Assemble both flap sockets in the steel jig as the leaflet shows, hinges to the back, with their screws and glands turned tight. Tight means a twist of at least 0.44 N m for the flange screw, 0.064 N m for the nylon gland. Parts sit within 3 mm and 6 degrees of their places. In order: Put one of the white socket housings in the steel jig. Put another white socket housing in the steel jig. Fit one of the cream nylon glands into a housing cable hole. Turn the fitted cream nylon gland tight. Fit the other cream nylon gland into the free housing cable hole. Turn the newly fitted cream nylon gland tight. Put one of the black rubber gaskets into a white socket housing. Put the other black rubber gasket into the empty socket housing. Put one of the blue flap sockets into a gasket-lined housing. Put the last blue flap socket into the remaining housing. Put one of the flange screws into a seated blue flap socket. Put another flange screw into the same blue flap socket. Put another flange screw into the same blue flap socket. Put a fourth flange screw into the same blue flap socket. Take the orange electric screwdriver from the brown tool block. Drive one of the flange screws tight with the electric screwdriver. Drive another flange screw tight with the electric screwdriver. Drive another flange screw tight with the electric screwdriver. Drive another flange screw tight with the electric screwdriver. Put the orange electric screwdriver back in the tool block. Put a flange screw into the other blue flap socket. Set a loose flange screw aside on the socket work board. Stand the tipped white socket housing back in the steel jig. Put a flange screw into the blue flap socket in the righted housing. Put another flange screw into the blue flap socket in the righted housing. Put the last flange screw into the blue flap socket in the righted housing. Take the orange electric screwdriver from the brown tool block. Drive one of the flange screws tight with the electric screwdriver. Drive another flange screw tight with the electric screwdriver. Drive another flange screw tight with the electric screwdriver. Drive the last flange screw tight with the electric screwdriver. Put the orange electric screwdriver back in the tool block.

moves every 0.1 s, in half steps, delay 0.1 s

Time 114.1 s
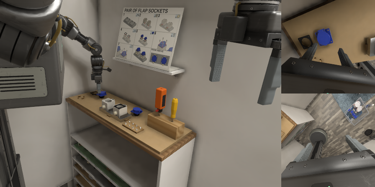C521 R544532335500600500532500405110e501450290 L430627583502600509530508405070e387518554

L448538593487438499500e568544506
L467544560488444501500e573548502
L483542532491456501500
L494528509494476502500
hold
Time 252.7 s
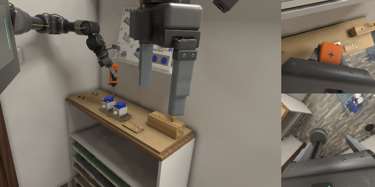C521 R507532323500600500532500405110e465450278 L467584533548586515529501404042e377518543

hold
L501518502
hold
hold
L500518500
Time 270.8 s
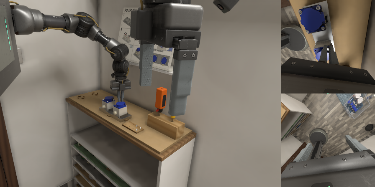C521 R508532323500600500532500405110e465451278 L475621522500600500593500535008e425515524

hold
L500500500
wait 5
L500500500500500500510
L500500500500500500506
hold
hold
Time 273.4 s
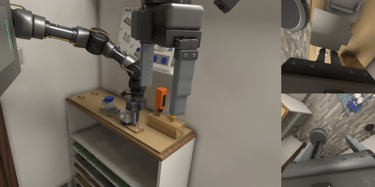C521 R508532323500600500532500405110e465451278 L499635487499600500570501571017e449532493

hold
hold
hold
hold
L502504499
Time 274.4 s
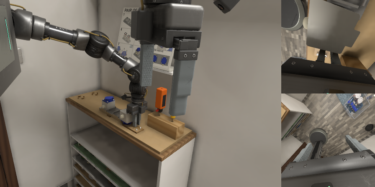C521 R508532323500600500532500405110e465451278 L500639486500600500570500572017e449535491

hold
L500500500500500500500
hold
L501498502
L501488502
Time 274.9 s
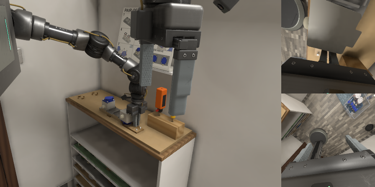C521 R507532323500600500532500405110e465451278 L500639486500600500570500572008e449535491

L496474501502496499500
L472454502507478500500
L441440507513458498500
L413434520512446496500
L398434533507446493500
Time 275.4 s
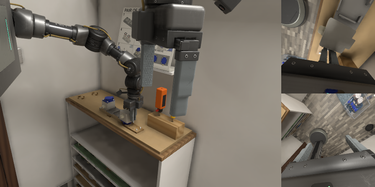C521 R508532323500600500532500405110e465451278 L494630487501600506556495583008e446529499

L396438554500446490500
L403444571496448491500e393464605
L411460595490444497500e394472590
L428474602488444501500e405480570
L449502587489458508500e438498541
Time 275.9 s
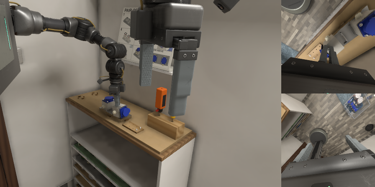C521 R507532323500600500532500405110e465450278 L472616502505600505514494599008e424520525

L472522557491478509500
L487524526495492506500
hold
hold
hold
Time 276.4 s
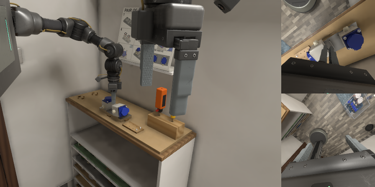C521 R508532323500600500532500405110e465451278 L466619513500600500499500600008e415521531

hold
hold
hold
L504504499500500503500
L506506501
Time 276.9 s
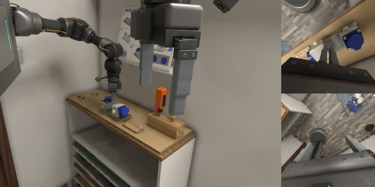C521 R508532323500600500532500405110e465451278 L466619513501600500499500600008e415521531

L500500500500500500500
hold
hold
hold
hold
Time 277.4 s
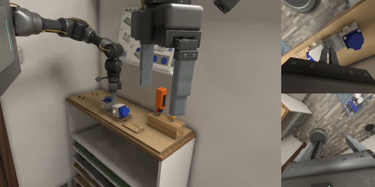C521 R508532323500600500532500405110e465451278 L466619513500600500499500600008e416521530

hold
hold
L503498500
L504496502
L504496502
L504498502
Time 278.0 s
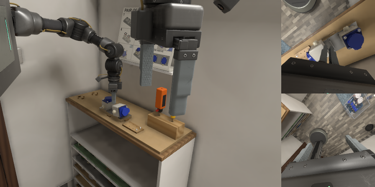C521 R508532323500600500532500405110e465451278 L467618513500600500499500600008e416521530

L503502500
L500504500
L500506500
L500508500
L500508500
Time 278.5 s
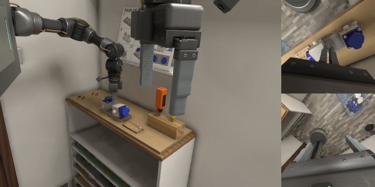C521 R508532323500600500532500405110e465451278 L467619513500600500499500600008e416521530

L500498500
hold
hold
hold
hold
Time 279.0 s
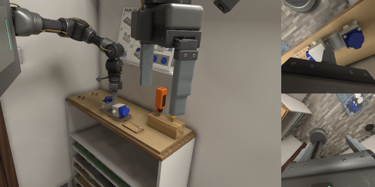C521 R508532323500600500532500405110e465451278 L467619513500600500499500600000e416521530

hold
hold
hold
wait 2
L499498498
L497498500
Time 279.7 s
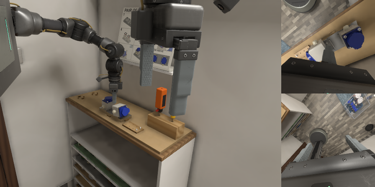C521 R508532323500600500532500405110e465451278 L467619513500600500499500600000e416521530

L497498500
L497502500
L499504498
L500506500
L500508500
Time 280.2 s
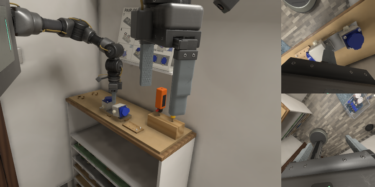C521 R508532323500600500532500405110e465451278 L467619513500600500499500600000e416521530

L500508500
L499508498
L500508500
L500508500
L500500500
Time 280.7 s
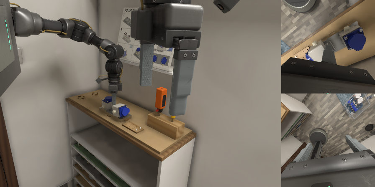C521 R508532323500600500532500405110e465451278 L467620513500600500499500600000e416522530

hold
hold
hold
hold
hold
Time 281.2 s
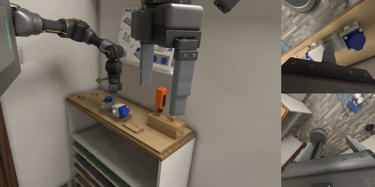C521 R508532323500600500532500405110e465451278 L467620513500600500499500600000e416522530

hold
L500498500
hold
L499496498
L499498498
L499502498
L500504500
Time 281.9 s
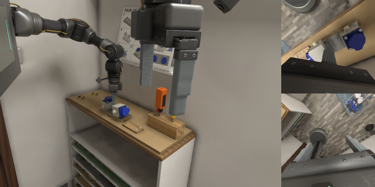C521 R508532323500600500532500405110e465451278 L467620513500600500499500600000e416522530

L500506500
L500506500
L500500500
hold
hold
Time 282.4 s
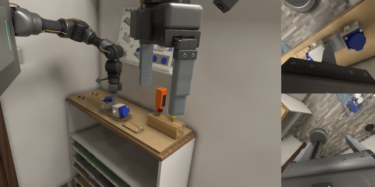C521 R507532323500600500532500405110e465451278 L467620513500600500499500600000e416522530

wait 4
L500498500
hold
L502498499
hold
L502500499
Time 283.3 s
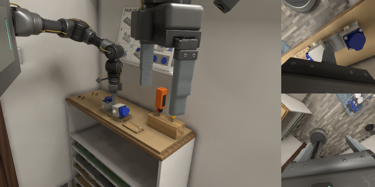C521 R508532323500600500532500405110e465451278 L467620513500600500499500600000e416522530

L500502500
L500506500
L500508500
L500500500
hold
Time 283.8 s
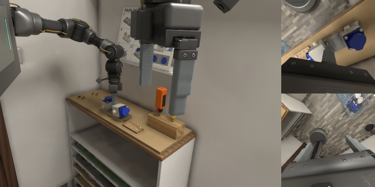C521 R507532323500600500532500405110e465451278 L467620513500600500499500600000e417522530

hold
hold
hold
hold
hold
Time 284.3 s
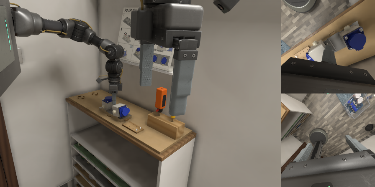C521 R507532323500600500532500405110e465451278 L467620513500600500499500600000e416522530

L500498500
hold
L500496503
L496498505
L496502505
L498506501
L500506500
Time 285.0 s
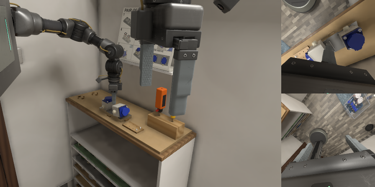C521 R508532323500600500532500405110e465451278 L467620514500600500499500600000e416522530

L500506500
L500504500
hold
hold
L500500500500500500514
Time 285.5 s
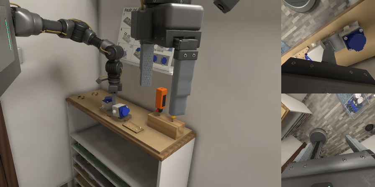C521 R508532323500600500532500405110e465451278 L467621514500600500499500600000e416523530

hold
hold
hold
hold
L500494500
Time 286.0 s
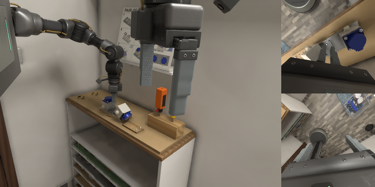C521 R508532323500600500532500405110e465451278 L467621514500600500499500600014e416523530

L500484500
L509472489500488500500
L524464471500470500500
L543478447500458500500
L562504429500456500503
